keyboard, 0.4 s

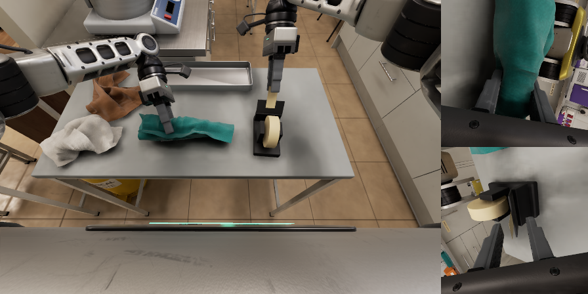R 135 343 357, 0 77 -64, 1 64 77, 32. L -130 406 269, 30 53 -79, 0 -83 -56, 34. Base. Head 0 62. Camera 1253, 0 88 47, 100 0 0

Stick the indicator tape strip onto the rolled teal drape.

R> r3 s2 x14 L> x2
